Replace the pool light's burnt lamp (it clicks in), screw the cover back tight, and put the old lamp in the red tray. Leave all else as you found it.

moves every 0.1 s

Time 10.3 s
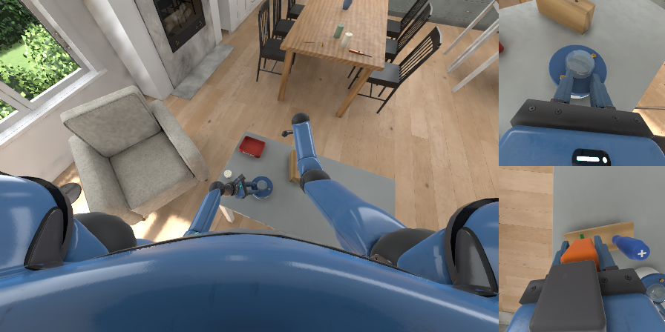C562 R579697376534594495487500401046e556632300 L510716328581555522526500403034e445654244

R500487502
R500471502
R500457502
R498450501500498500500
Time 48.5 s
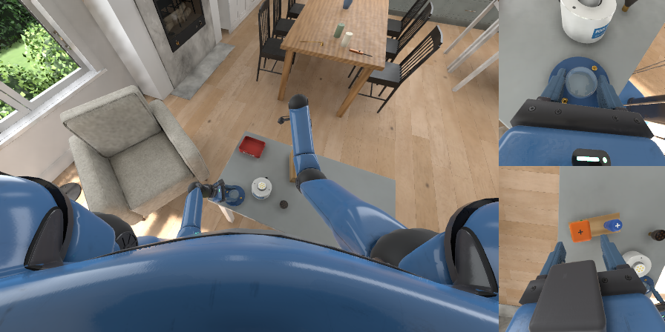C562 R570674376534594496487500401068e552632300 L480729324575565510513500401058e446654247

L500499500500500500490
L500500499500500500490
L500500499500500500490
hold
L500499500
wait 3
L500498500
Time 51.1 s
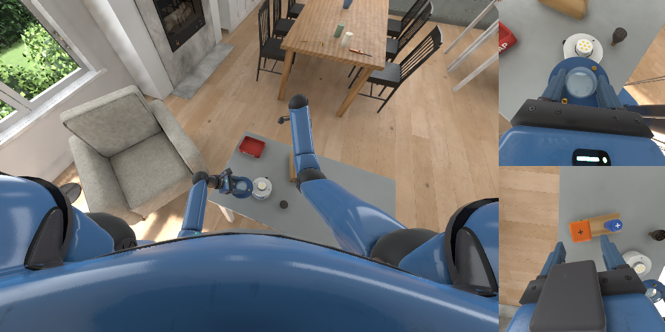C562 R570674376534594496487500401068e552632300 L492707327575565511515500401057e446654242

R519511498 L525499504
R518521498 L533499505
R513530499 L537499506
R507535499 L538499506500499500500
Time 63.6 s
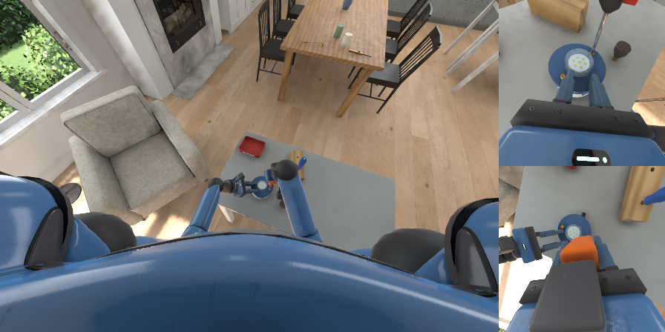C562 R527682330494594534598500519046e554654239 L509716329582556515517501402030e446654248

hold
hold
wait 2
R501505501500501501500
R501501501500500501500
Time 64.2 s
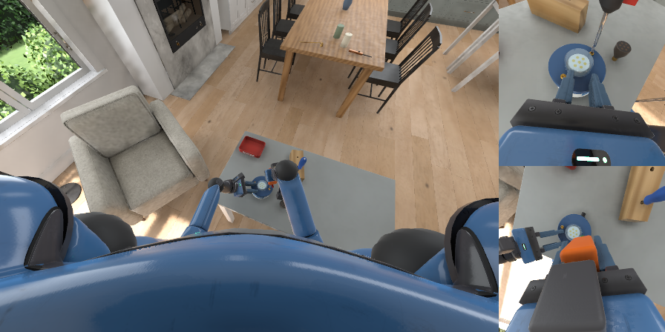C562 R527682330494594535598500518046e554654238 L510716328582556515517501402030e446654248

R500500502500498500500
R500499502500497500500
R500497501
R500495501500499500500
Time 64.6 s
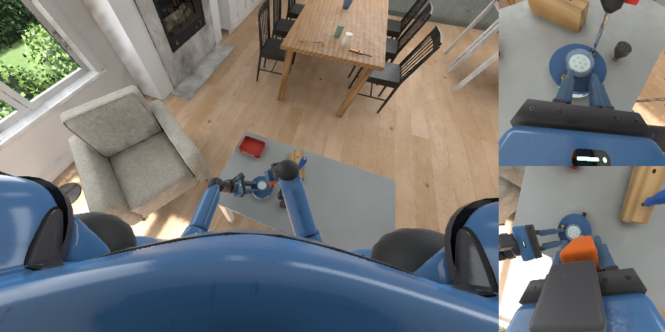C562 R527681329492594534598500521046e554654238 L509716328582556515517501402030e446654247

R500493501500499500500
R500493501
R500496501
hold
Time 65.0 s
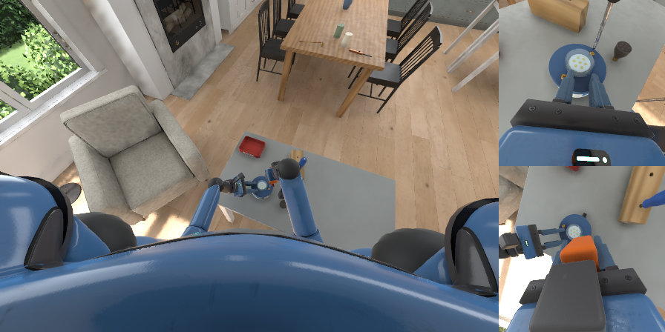C562 R527679329492594534598500522046e554654239 L509716328582556515517501402030e446654247

hold
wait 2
R500501503
hold
hold
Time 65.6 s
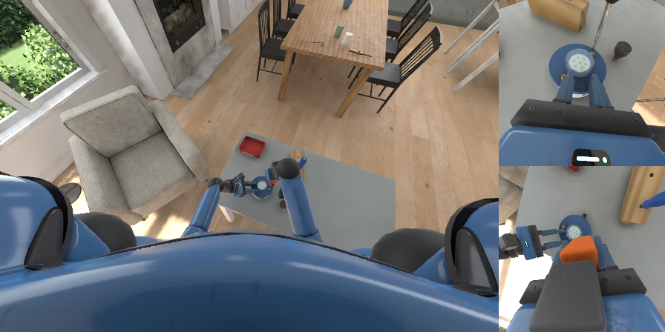C562 R527679330492594534598500522046e554654239 L509716328582556515517501402030e446654247

hold
R500490501
R500480501
R496477503
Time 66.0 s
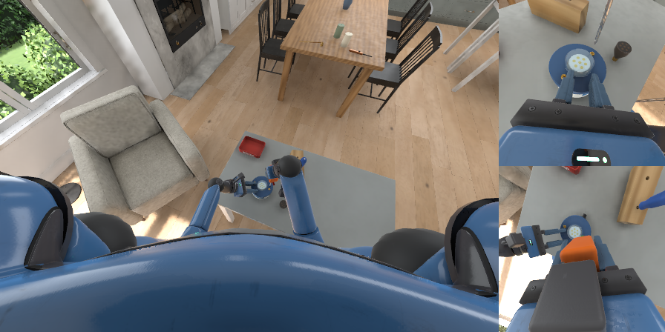C562 R527674330492594534598500522046e553654241 L509716328582556515517501402030e445654247

R491479505500501500500
R482487510500502500500
R473496514499502500500
R468499516499502500500
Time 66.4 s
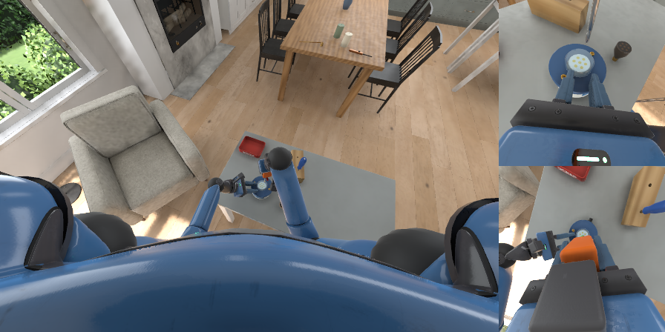C562 R518669334493594534598500519046e550653249 L509716328582556515517501402030e445654247

R468500516500502500500
R474504513
R482509509500501501500
R492518505
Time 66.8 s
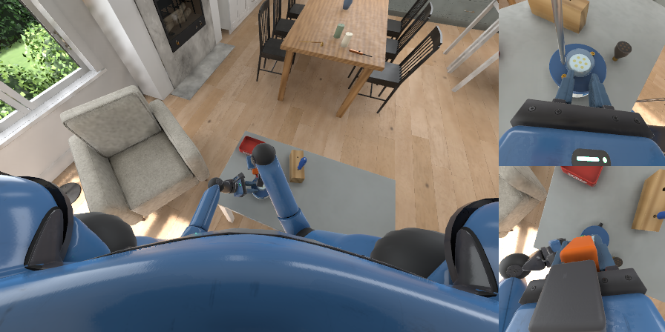C562 R508672339494594534599500517046e545652256 L510716328582556515517501402030e446654247

R499525502
R501523500
R500516500
R500512501
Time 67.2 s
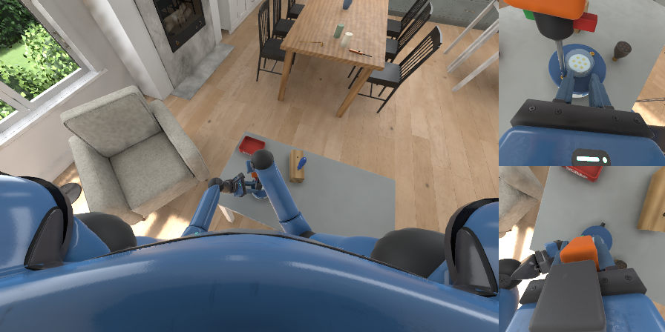C562 R507681339494594534599500517046e546653254 L509716328582556515517501402030e445654248

R500512502
hold
R500513502
hold
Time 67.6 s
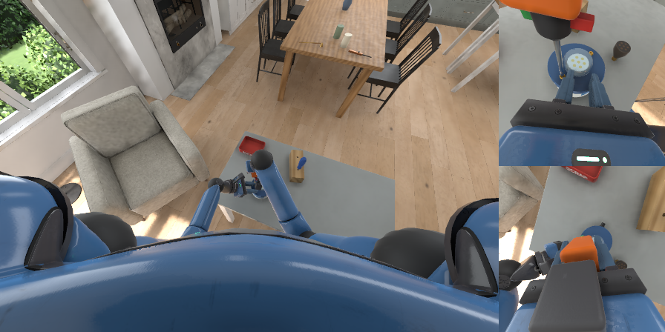C562 R507681340494594535599500517046e547653255 L509716329582556515517501402030e446654249

hold
hold
hold
R500513502
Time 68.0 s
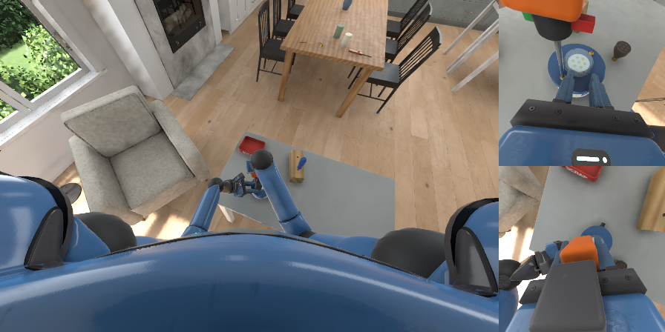C562 R507681340494594534599500517046e546653255 L509716329582556515517501402030e446654248

R501514502
hold
hold
R500514503
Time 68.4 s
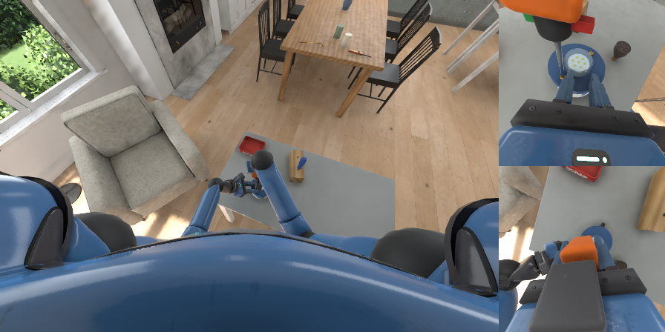C562 R507681340494594535598500517046e547653254 L509716329582556515517501402030e446654248

hold
hold
hold
hold
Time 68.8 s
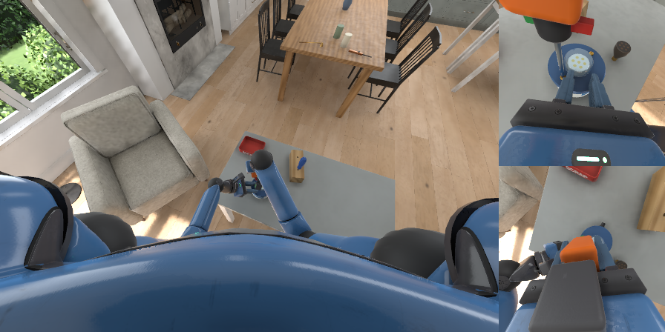C562 R507681340494594534599500517046e547653254 L509716329582556515517501402030e446654248

hold
hold
hold
hold
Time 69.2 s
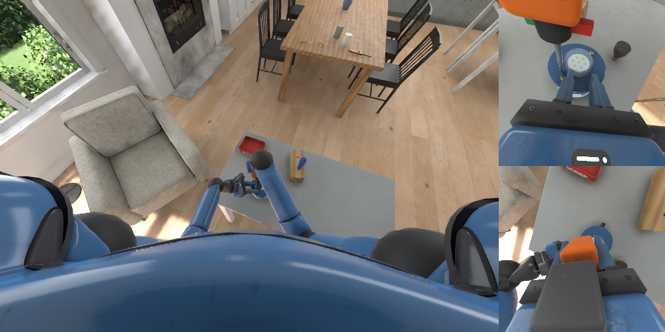C562 R507681340494594534598500517046e547653254 L509716329582556515517501402030e446654248

hold
hold
hold
hold
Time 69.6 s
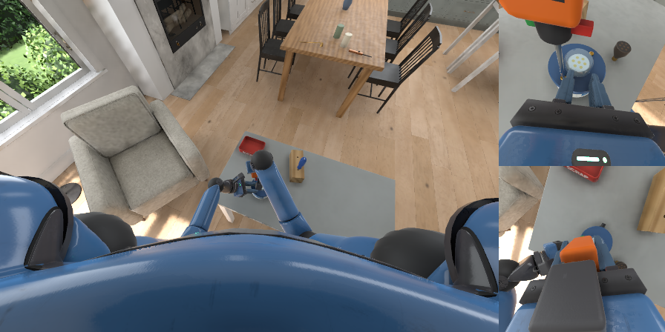C562 R507682340494594534598500519046e547653254 L509716329582556515517501402030e445654248

hold
R500511503
hold
hold
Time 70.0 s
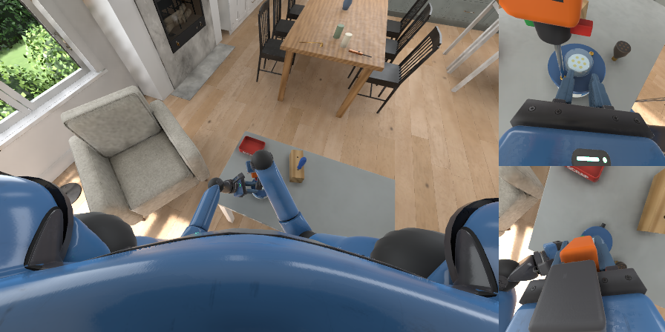C562 R507682340494594534598500519046e547653254 L509716329582556515517501402030e446654248

hold
R501506503
R501502502500500501500
R500501502500499500500
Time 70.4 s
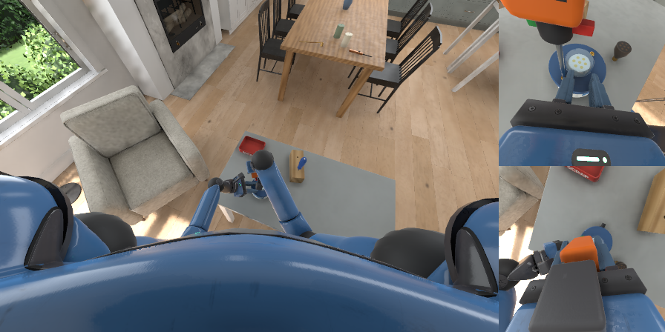C562 R507682339493594534598500519046e547653253 L510716328582556515517501402030e446654247

R500500502500497500500
R500499502
R500495501
R500483502501502500500
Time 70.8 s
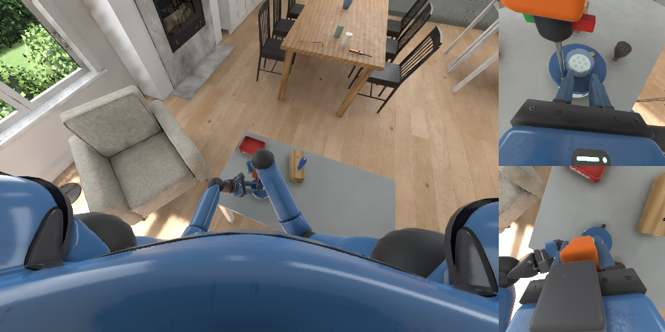C562 R507680339493594534598500521046e547653253 L509716328582556515517501402030e446654247

R503473503500506500500 L500507498
R513474508500511500500 L500495498
R524481515500516500500 L501481497499500502536
R535489521500522500500 L509473493
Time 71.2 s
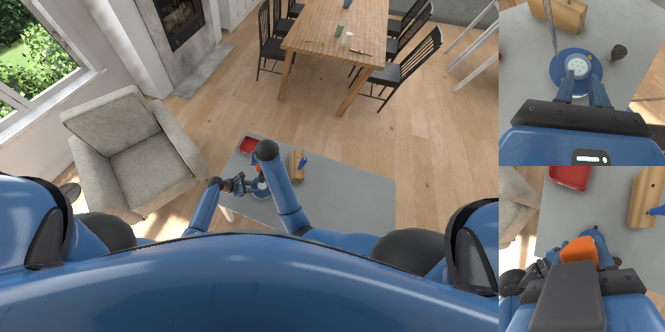C562 R515670343499594535600500501046e545652257 L510710326581557514517500402031e445654244

R543493524500528500500 L518478485500498500500
R543497522500531500500 L530486474500496500500
R540498520501531500500 L540494465500495500500
R537499519501531499500 L542501462501495499500
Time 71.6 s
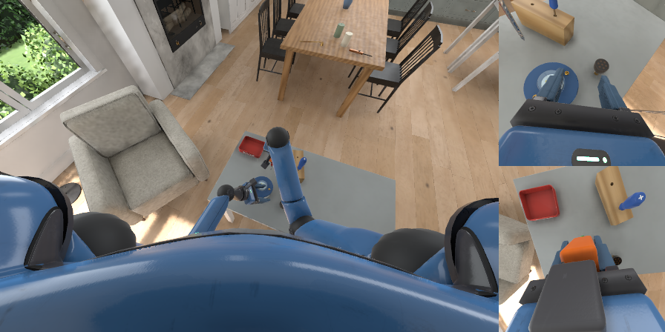C562 R534669354515594532590501456046e545650265 L524706314579558519523500403066e440653236

R535500518500531499500 L539506464500495499500
R534501518500531500500 L531510472500496499500
R533501518500531500500 L522511480500498499500
R534501517500531500500 L512507489
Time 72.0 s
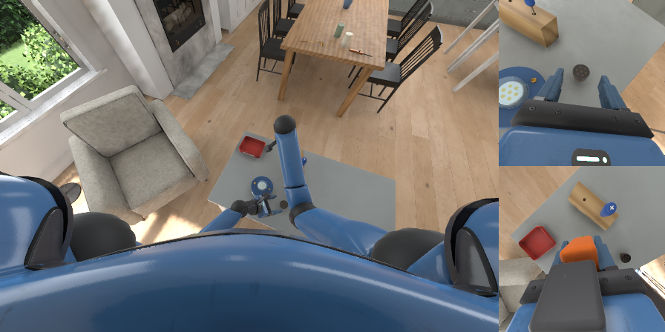C562 R549670361528594520559500419046e546646275 L536709302579557523528500404066e434652236

R535501517500530500500
R535501518500530500500
R536502519500530500500
R539504520501530499500
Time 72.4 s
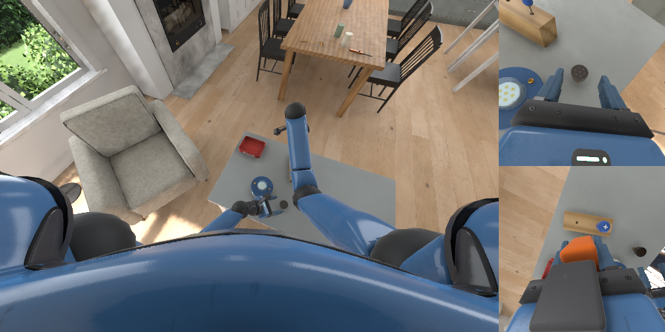C562 R566671369534594505515500401046e550640288 L537709302579557523528500404066e434653237

R539507521501527499500
R530511517500520500500
R519514510500512500500
R508509504501505500500 L500500499
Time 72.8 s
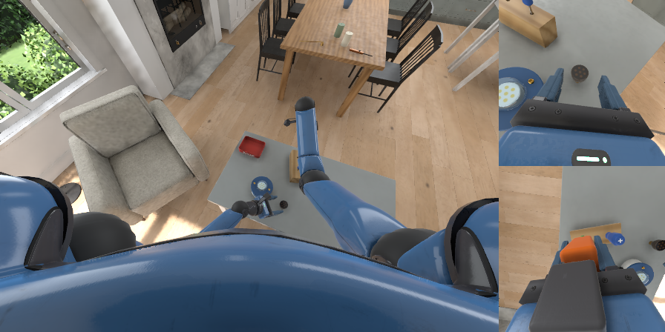C562 R578677375535594495488499401046e554633298 L536710302579557523528500404066e434652236

hold
hold
R498498499500500500500
hold
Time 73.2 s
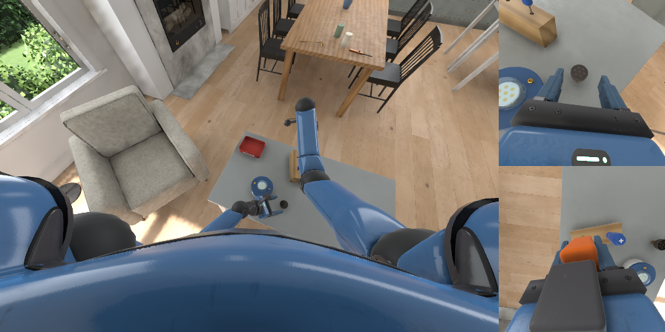C562 R578677376535594496487500401046e555633299 L537710302579557523528500404066e434653237

hold
hold
hold
hold
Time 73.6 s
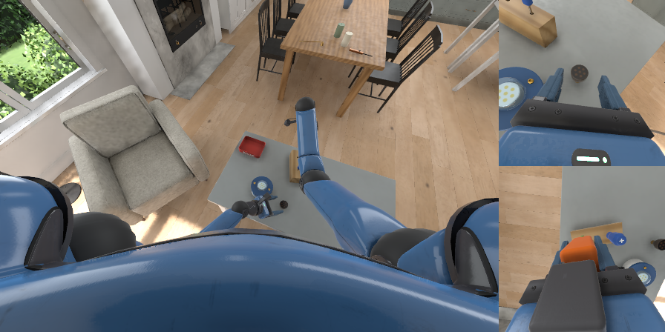C562 R578677376535594496487500401046e555632299 L537710302579557523528500404066e434653237

hold
hold
R499498498
hold
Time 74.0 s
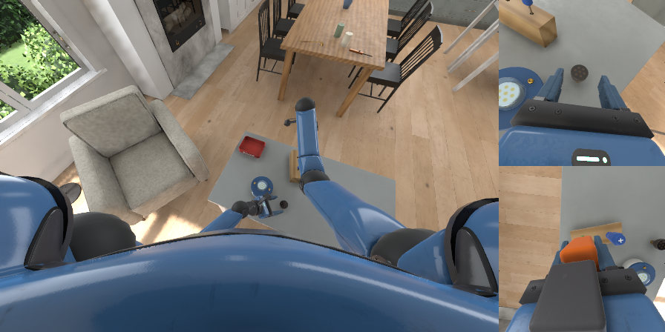C562 R578677375535594496487500401046e555633299 L537710302579557523528500404066e434653237

hold
hold
R499504500 L510506503
R499510500 L520514507
R500515500 L524518509
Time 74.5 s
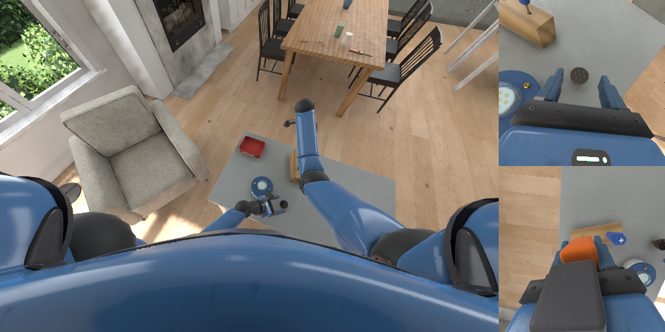C562 R578679375535594496487500401046e555633299 L541713304579557523528500404066e438653241

R500518500 L523520509
R500524500 L518518506
R500530499 L511513503500499500460
R500528499 L504507501500499500460
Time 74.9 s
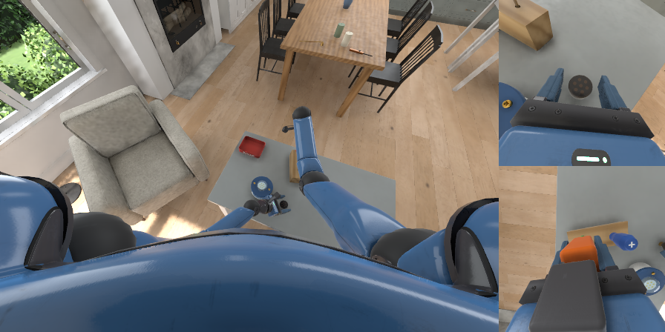C562 R577690375534594495487500401046e555633298 L549721307579557523529500404066e446654247

R500522499500500499518 L500501500500500500460
R500511499 L499500499
L500500499500500500460
L500500499500500500460
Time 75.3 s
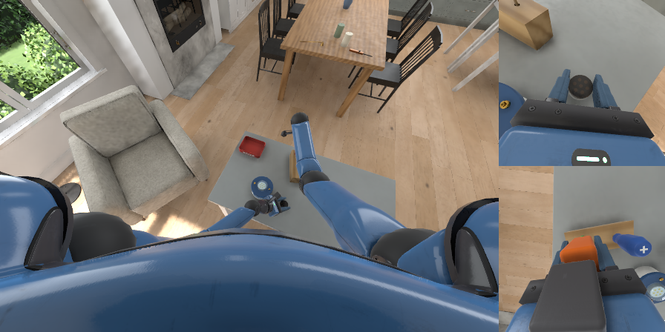C562 R578697375535594496487500401050e555633298 L550721307579557523529500404043e447654248

L500500500500500500490
L500500500500500500490
L500500500500500500490
hold
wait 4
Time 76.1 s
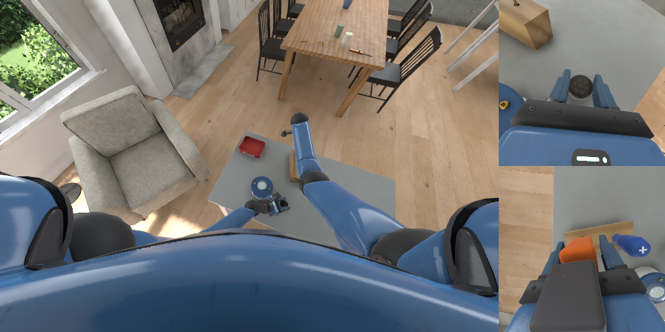C562 R577696375535594495487500401064e555633298 L550721307579557523529500404043e446654248

hold
R501500500
hold
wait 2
R500486500 L500494500
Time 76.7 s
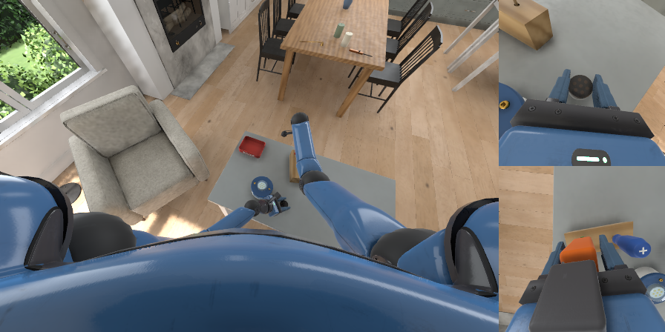C562 R578696375535594495487500401064e555633299 L550721307579557523529500404043e446654248

R500470500 L500486500
R500456500 L500470500
R501449499 L500455499
R510454498 L500447499
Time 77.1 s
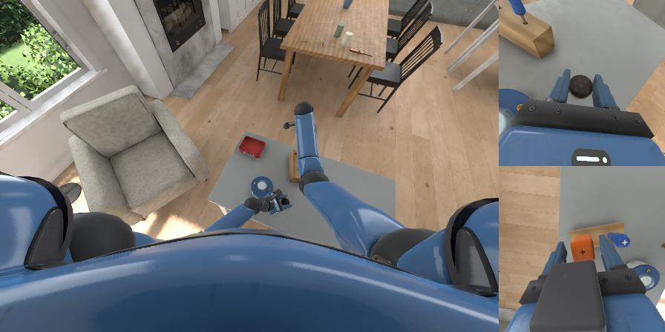C562 R578679375535594496487500401064e555633298 L549709307579557523529500404043e443654245

R521465497 L501447500
R532472496 L501457500
R539476495 L501469501
R534481495 L501483500
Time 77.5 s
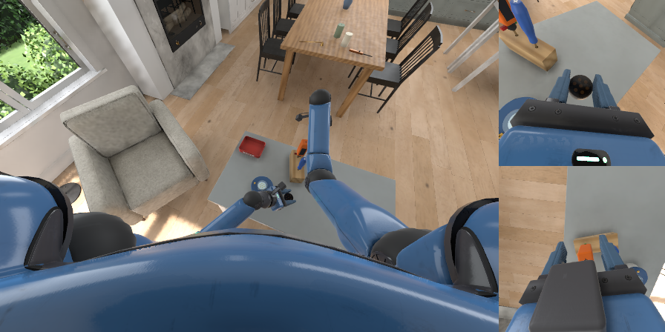C562 R591665373535594496487500401064e561632299 L549689307579557523529500404043e441654243

R525487497
R512493498500500500500
R503497499
hold
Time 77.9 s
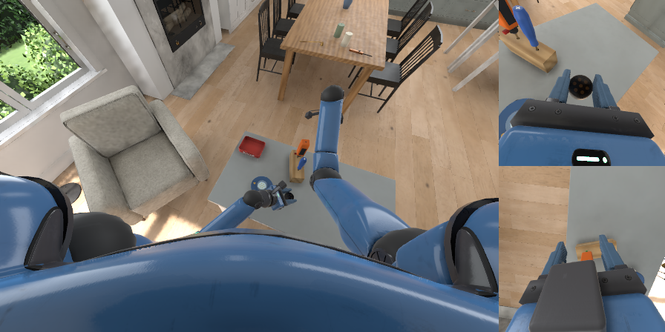C562 R597661372535594496487500401064e564631300 L549688307579557523529500404043e440654243

hold
hold
hold
R500502500 L500502500
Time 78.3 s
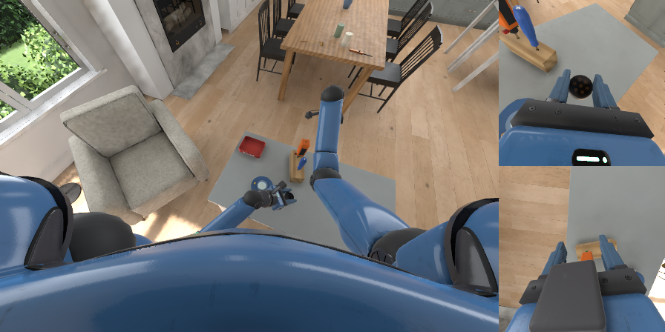C562 R598661372535594496487500401064e564631300 L549688307579557523529500404043e440654243

R499508500e500508500 L500507500e501508500
R499515500e500516500 L500514500e501516500
R500521500e500521499 L500521500e500520500
R500525500e500521499 L500525500e500520500
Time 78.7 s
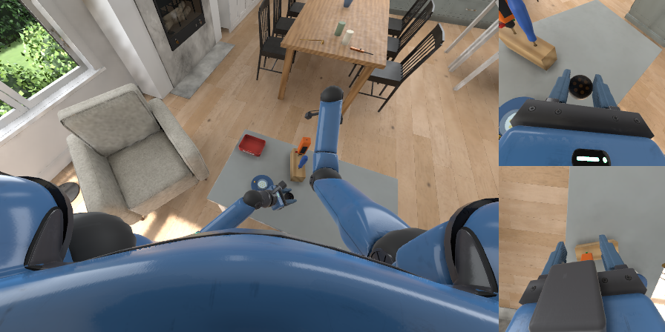C562 R598662372535594496487500401064e564631300 L550689307579557523529500404043e441654243

R500524499e500521499 L500523500e500520500
R500520500e500520500 L500520500e500520500
R500518500e500520500 L500519500e500520500
R500518500e500520500 L500519500e500520500
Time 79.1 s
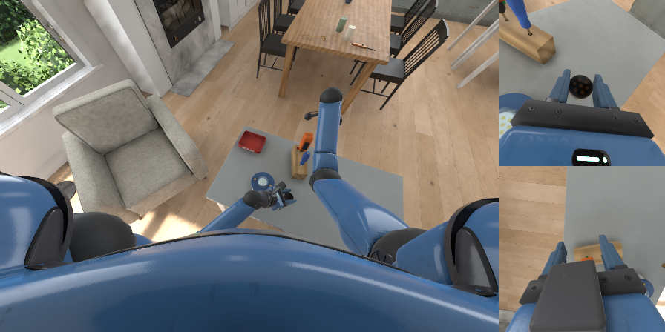C562 R597663372535594496487500401064e564631299 L550690307579557523529500404043e440654243

R500519500e500520500 L500519500e500520500
R500518500e500520500 L500517500e500520500
R500512500e500518502 L500512500e500519500
R500504500 L500505500e500511500
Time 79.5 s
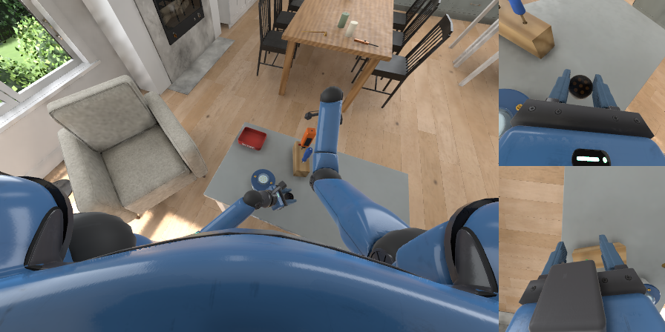C562 R597662372535594496487500401064e564631300 L550688307579557523529500404043e441654243

hold
R500500499
hold
hold
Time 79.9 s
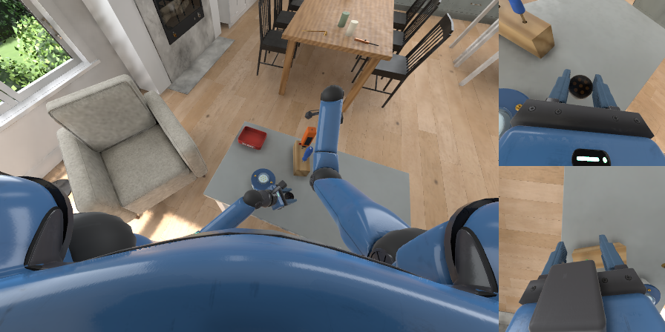C562 R598661372535594496487500401064e564631300 L550688307579557523529500404043e441654244

L498493512500499500500
L495484526500497500500
L491479539500495501500
L486478548500494501500
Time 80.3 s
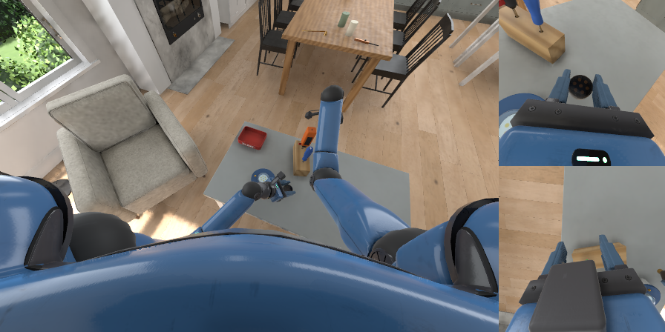C562 R598662372535594496487500401064e564631300 L548682317578557527533500405043e444654246

L481481553500492500500
L476487553501491500500
L472493553501490500500
L469497552500490500500
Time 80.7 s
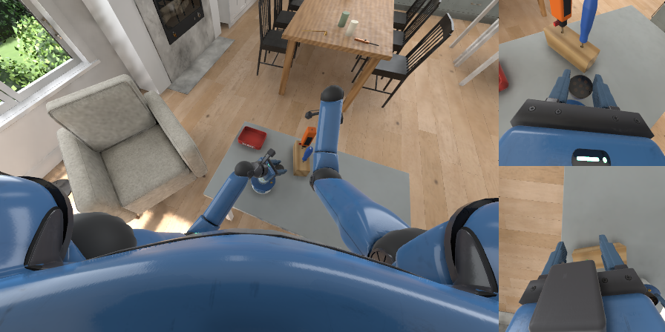C562 R597662372535594496487500401064e564631300 L538676341574557537544500410043e450654254

L466502550500489500500
L464505549500489501500
L464507548500489501500
L463508547501489500500
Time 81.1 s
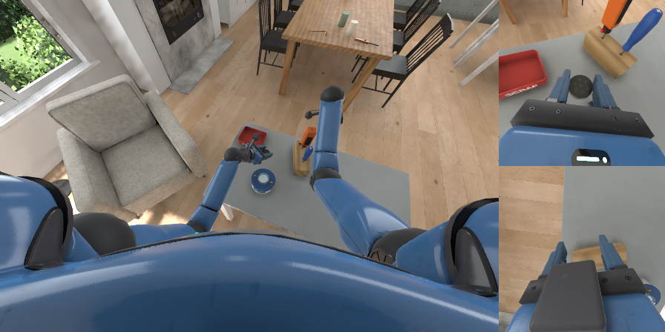C562 R598662372535594496487500401064e564631300 L522678364567557547558500419043e452652263

L462509546501490500500
L463509546500491500500
L464508545500492500500
L466508542500493501500
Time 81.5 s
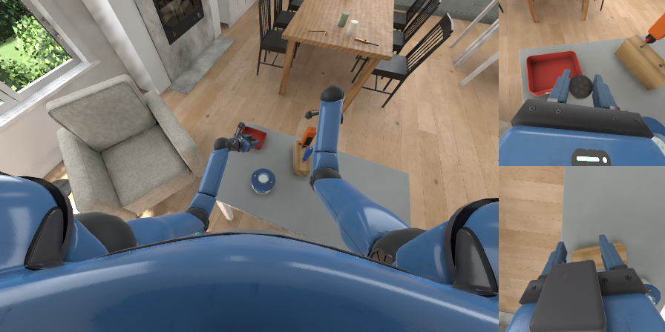C562 R598662372535594496487500401064e564631300 L506682385560557556569500427043e452650274

L473506534500495501500
L481504524500497501500
L490502512500498500500
hold
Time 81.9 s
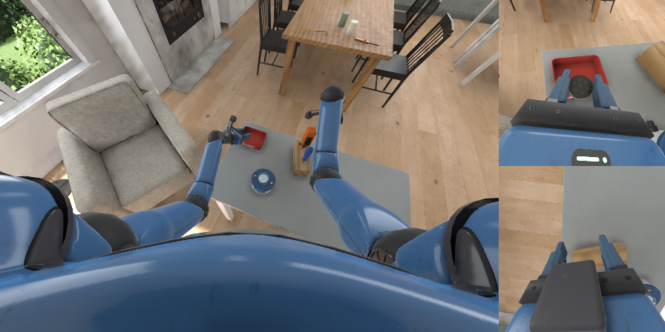C562 R598662372535594496487500401064e564631300 L497684396557557559572500431043e451647282

hold
hold
hold
hold
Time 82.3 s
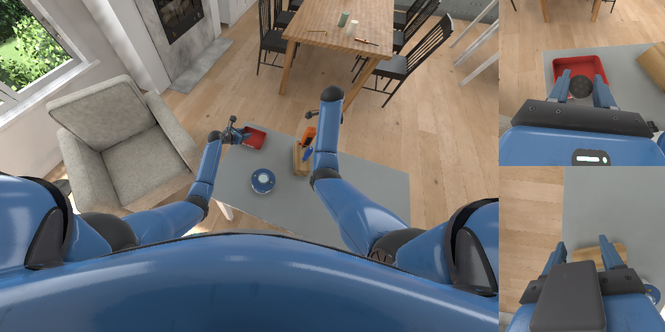C562 R598662372535594496487500401064e564631300 L497684396557557560573500431043e451647283

L509501509
L518502518
L521504522
L521509522
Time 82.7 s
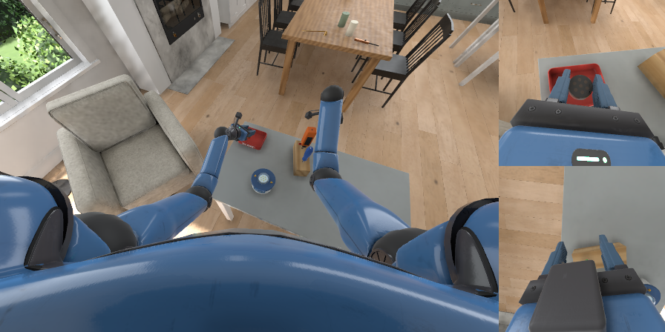C562 R598662372535594496487500401064e564631300 L505686404557557560572500431043e454643290

L515517516
L507523507
L501522502
L500516500500500500519
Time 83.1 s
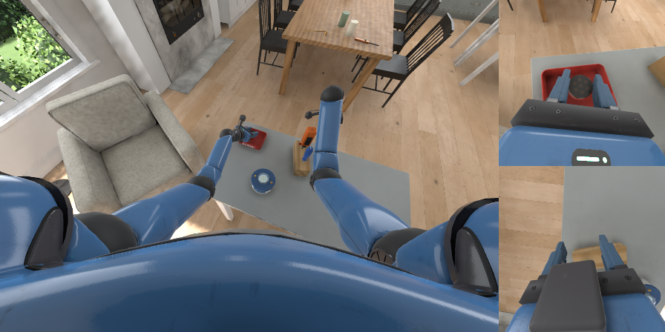C562 R598662372535594496487500401064e564631300 L508695408557557560572500431043e457638298

L500508499
hold
hold
hold
